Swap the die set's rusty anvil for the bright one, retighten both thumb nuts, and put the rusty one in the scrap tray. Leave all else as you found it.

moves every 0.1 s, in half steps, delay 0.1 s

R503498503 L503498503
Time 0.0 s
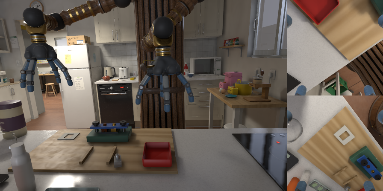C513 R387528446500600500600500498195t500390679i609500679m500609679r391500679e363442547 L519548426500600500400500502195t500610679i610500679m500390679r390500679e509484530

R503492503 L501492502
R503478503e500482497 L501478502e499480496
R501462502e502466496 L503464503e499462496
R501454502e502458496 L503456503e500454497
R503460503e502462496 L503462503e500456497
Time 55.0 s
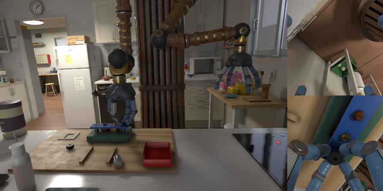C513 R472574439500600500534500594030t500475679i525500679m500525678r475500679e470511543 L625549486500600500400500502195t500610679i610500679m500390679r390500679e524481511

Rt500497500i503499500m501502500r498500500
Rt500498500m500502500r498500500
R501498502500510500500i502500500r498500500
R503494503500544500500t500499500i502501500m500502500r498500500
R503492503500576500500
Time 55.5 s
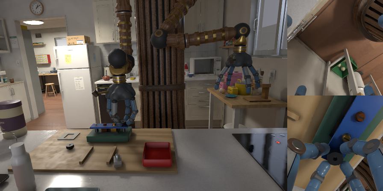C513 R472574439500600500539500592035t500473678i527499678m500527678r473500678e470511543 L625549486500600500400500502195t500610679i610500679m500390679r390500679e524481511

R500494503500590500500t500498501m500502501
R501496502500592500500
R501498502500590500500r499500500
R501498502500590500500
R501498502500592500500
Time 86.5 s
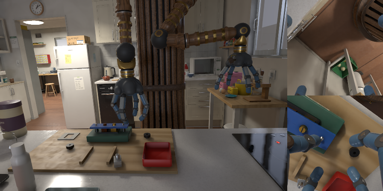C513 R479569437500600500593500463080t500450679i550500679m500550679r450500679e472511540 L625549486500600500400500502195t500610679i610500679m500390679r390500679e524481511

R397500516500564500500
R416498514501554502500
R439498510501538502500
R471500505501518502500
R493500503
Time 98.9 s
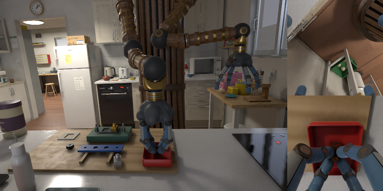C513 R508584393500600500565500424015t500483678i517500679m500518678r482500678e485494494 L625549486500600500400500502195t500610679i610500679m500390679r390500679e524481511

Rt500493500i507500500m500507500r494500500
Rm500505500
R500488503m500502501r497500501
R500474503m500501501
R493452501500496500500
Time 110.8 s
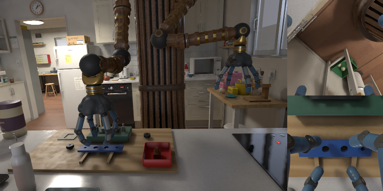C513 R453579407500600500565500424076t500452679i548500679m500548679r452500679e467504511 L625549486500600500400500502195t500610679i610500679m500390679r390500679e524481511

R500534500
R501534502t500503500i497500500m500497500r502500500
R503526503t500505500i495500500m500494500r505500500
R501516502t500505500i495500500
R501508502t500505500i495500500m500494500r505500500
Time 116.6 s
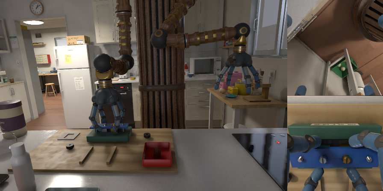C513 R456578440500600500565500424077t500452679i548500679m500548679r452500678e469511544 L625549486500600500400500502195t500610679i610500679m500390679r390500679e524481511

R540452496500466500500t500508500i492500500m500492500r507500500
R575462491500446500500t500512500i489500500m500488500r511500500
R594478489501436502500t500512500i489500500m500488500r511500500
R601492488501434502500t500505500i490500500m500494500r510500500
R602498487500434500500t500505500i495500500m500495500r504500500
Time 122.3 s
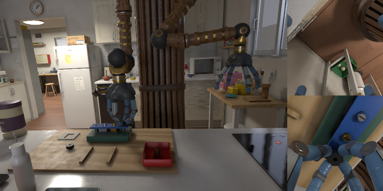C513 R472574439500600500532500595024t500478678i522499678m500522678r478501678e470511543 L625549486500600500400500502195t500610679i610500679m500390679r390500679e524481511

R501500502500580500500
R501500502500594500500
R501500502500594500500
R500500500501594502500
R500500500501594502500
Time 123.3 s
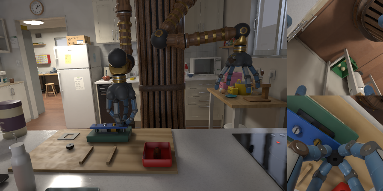C513 R472574439500600500595500469024t500478678i522499678m500522678r478501678e470511543 L625549486500600500400500502195t500610679i610500679m500390679r390500679e524481511

R501500502500594500500i485502492m498483491
R500500503500594500500
R500500503500594500500
R501500502500594500500
R501500502500594500500
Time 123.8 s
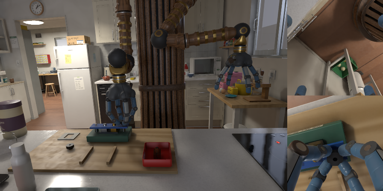C513 R472574439500600500535500406024t500478678i522500678m500522678r478500678e470511543 L625549486500600500400500502195t500610679i610500679m500390679r390500679e524481511

R500500503500594500500
R500500503500594500500
R501500502500594500500
R501500502498594501500
R501500502498594501500
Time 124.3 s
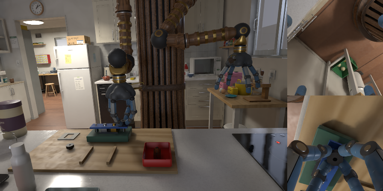C513 R472574439500600501448500414024t500478678i522500678m500522678r478500678e470511543 L625549486500600500400500502195t500610679i610500679m500390679r390500679e524481511

R501500502499594498500
R501500502499594498500i486501493r514498492
R501500502500594500500
R501500502500594500500
R501500502500594500500
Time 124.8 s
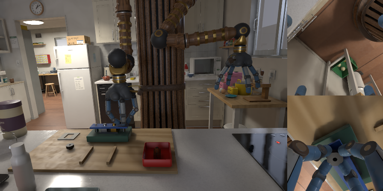C513 R472574439500600500401500488024t500478678i522500678m500522678r478500678e470511543 L625549486500600500400500502195t500610679i610500679m500390679r390500679e524481511

R501500502500594500500
R501500502500594500500
R501500502498594501500t500506497i492500496m499491495r508499496
R501500502498594501500t500501500i499500500m500499500r501500500
R501500502500582500500t500499500i501500500m500501500r499500500
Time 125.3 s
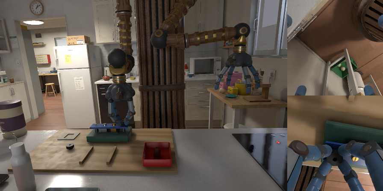C513 R472574439500600500429500570024t500478678i522500678m500522678r478500678e470511543 L625549486500600500400500502195t500610679i610500679m500390679r390500679e524481511

R501500502500546500500t500498500i502500500m500501500r499500500
Rt500498499i502500499m500502499r498499499
Rt500497500i503500500r498499500
Rt500497500i503500500m499503500r497499500
R500498503500488500500r498500500
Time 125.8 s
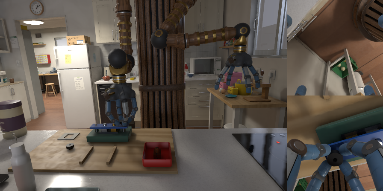C513 R472574439500600500460500592030t500475678i525499678m500525678r475500678e470511543 L625549486500600500400500502195t500610679i610500679m500390679r390500679e524481511

R500496503500452500500i502500500m500503500r498500500
R501492502500420500500t500499501m501502501r498500501
R501494502500406500500t500498501i502501501m501502501
R501498502500406500500
R501498502500406500500r499500500
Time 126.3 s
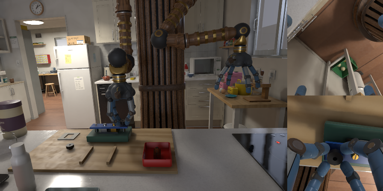C513 R472573439500600500420500560037t500472679i528500678m500528679r472500678e470511543 L625549486500600500400500502195t500610679i610500679m500390679r390500679e524481511

R501498502500406500500
R501498502500406500500r499500500
R500498503500406500500
R500498503500406500500
R501500502500406500500
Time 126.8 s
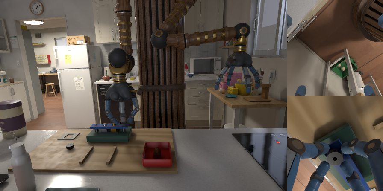C513 R472573439500600500403500474038t500471679i529500679m500529679r471500679e470511543 L625549486500600500400500502195t500610679i610500679m500390679r390500679e524481511

R501500502500406500500
R501498502500406500500
R501498502500406500500
R501498502500406500500
R500498503500406500500
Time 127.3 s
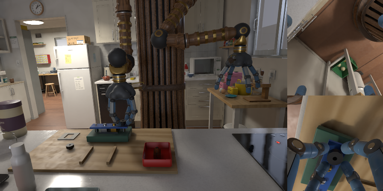C513 R472574439500600500461500408038t500471679i529500679m500529679r471500679e470511543 L625549486500600500400500502195t500610679i610500679m500390679r390500679e524481511

R500498503500406500500
R501498502500406500500
R501498502500406500500
R501500502500406500500
R501500502498406501500
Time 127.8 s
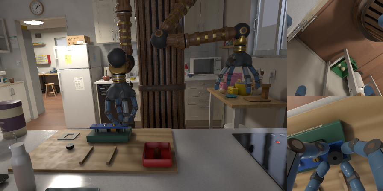C513 R472573439501600500548500412038t500471679i529500679m500529679r471500679e470511543 L625549486500600500400500502195t500610679i610500679m500390679r390500679e524481511

R501498502498406501500
R500498503500406500500
R500498503500406500500
R501498502500406500500
R501498502498406501500
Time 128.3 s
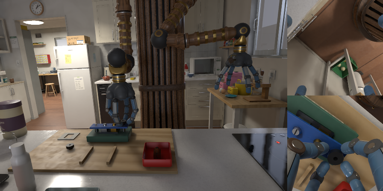C513 R472574439501600500599499484038t500471679i529500679m500529679r471500679e470511543 L625549486500600500400500502195t500610679i610500679m500390679r390500679e524481511

R501498502498406501500
R500498503500406500500
R501498502500406500500t500501500m500499500
R501500502498406501500t500505500i495500500m500495500r505500500
R501500502498406501500t500505500
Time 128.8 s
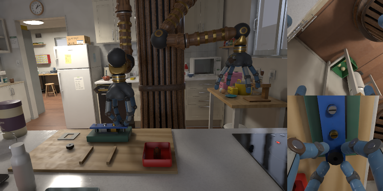C513 R472573439500600500574499567038t500471679i529500679m500529679r471500679e470511543 L625549486500600500400500502195t500610679i610500679m500390679r390500679e524481511

R500500503500424500500t500505500i495500500m500495500r505500500
R500500503500462500500t500501500i499500500m500499500r501500500
Rt500503498i495500497m500494497r505500497
Rt500507496i489500494m500488494r511500494
R501498502t500511494i484500491m500482490r516500491
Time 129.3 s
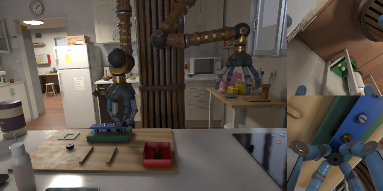C513 R472574439500600500529500596028t500477679i524500678m500524679r476500678e470511543 L625549486500600500400500502195t500610679i610500679m500390679r390500679e524481511

R501496502500518500500
R501496502500556500500
R501496502500584500500m500484492r514500493
R501496502500594500500
R501496502500594500500
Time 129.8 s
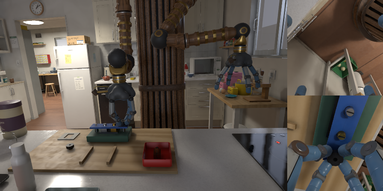C513 R472574439500600500562500578024t500478678i522500677m500522678r478500677e470511543 L625549486500600500400500502195t500610679i610500679m500390679r390500679e524481511

R501496502500594500500
R501496502500594500500
R501496502500594500500
R501496502500594500500
R501496502500594500500
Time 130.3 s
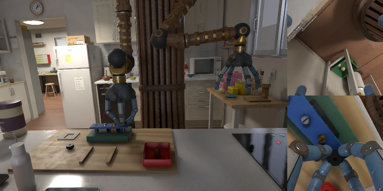C513 R472574439500600500600500500024t500478678i522499677m501522678r478500677e470511543 L625549486500600500400500502195t500610679i610500679m500390679r390500679e524481511

R501496502500594500500
R501496502500594500500i485502492m498484491r513499493
R501496502500594500500
R500496500500594500500
R500496500500594500500
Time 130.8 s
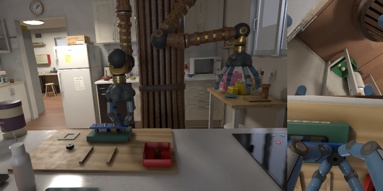C513 R472574439500600500562500421024t500478678i522500677m500522678r478500677e470511543 L625549486500600500400500502195t500610679i610500679m500390679r390500679e524481511

R500496500500594500500
R500496500500594500500
R500496500500594500500
R501496502500594500500
R501496502498594501500
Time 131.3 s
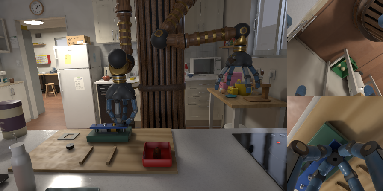C513 R472574439500600501477501403024t500478678i522500677m500522678r478499677e470511543 L625549486500600500400500502195t500610679i610500679m500390679r390500679e524481511

R500496500498594501500
R498496501500594500500i486503493m498485492
R500496503500594500500
R500496503498594501500
R500496503498594501500
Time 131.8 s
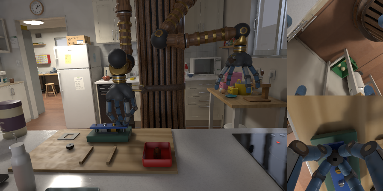C513 R472574439500600501409500458024t500478678i522500677m500522678r478499677e470511543 L625549486500600500400500502195t500610679i610500679m500390679r390500679e524481511

R500496503500594500500
R500498503500594500500
R500498503500594500500
R500496503500594500500t500509496i488502494m499487493r512500494
R501496502498594501500t500504499i495501498m500495498r505500498
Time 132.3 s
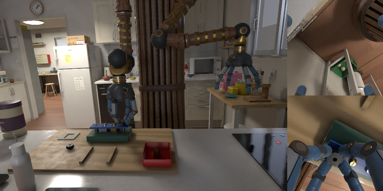C513 R472574439500600500411500545024t500478678i522500677m499522678r478499677e470511543 L625549486500600500400500502195t500610679i610500679m500390679r390500679e524481511

R501498502498592501500t500499500i501500500m500501500r499500500
R500498503500568500500i501500500
R500498503500530500500t500498499i502500499m500501499r499499499
Rt500498499i502500499m500502499r498500499
R501498502500500500500t500497500i503500500m500503500r497500500
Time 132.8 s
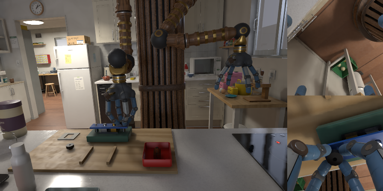C513 R472574439500600500458500591028t500476678i523500678m500524678r476500678e470511543 L625549486500600500400500502195t500610679i610500679m500390679r390500679e524481511

Rt500498500r498500500
R501498502500474500500t500498501i502500501m500502501r499500501
R501496502500436500500t500498501i502500501m500502501r499500501
R501494502500412500500t500498501i503500501m500502501r498500501
R500496503500406500500
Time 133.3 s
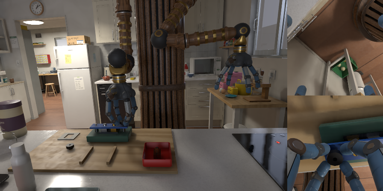C513 R472574439500600500438500579035t500473678i527500678m500527678r473500678e470511543 L625549486500600500400500502195t500610679i610500679m500390679r390500679e524481511

R500498503500406500500t500499500
R501498502500406500500m500501500
R501498502500406500500
R501498502500406500500
R501498502500408500500
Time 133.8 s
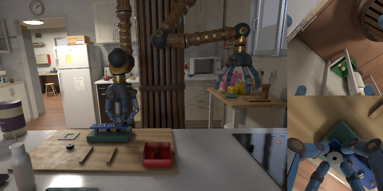C513 R472573439500600500400500501038t500471679i529500678m500529679r471500678e470511543 L625549486500600500400500502195t500610679i610500679m500390679r390500679e524481511

R501498502500408500500
R501498502500406500500
R501498502500406500500
R501498502500406500500
R501500504500406500500
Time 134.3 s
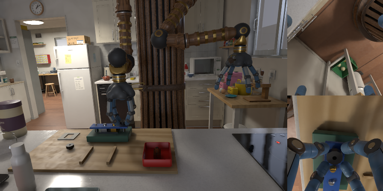C513 R472573439500600500437500422038t500471679i529500678m500529679r471500678e470511543 L625549486500600500400500502195t500610679i610500679m500390679r390500679e524481511

R501500504500406500500
R501498502500406500500
R501498502500406500500
R501498502500408500500
R501498502500408500500
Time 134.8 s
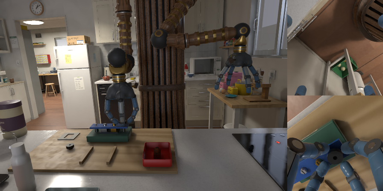C513 R472573439500600500522500403038t500471679i529500678m500529679r471500678e470511543 L625549486500600500400500502195t500610679i610500679m500390679r390500679e524481511

R501498502500406500500
R501498502498406501500
R501498502498406501500
R501498502500406500500
R501498502500406500500
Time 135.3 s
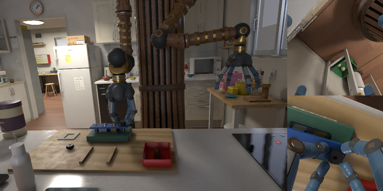C513 R472573439500600500590500457038t500471679i529500678m500529679r471500678e470511543 L625549486500600500400500502195t500610679i610500679m500390679r390500679e524481511

R500500503500406500500
R500500503498408501500
R501498502498408501500
R503498503500406500500
R503498503500406500500t500502500i498500500m500497500r502500500
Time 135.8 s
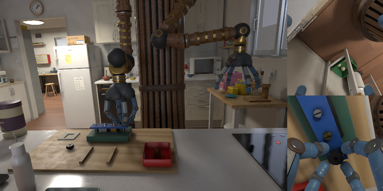C513 R472574439500600500590500543038t500471679i529500678m500529679r471500678e470511543 L625549486500600500400500502195t500610679i610500679m500390679r390500679e524481511

R501500502498406501500t500504500i496500500m500495500r504500500
R500502503498408501500t500504500
R500502503500438500500t500504500i496500500m500495500r504500500
Rt500501500i498500500m500499500r501500500
Rt500503499i496500498m500495498r504500498
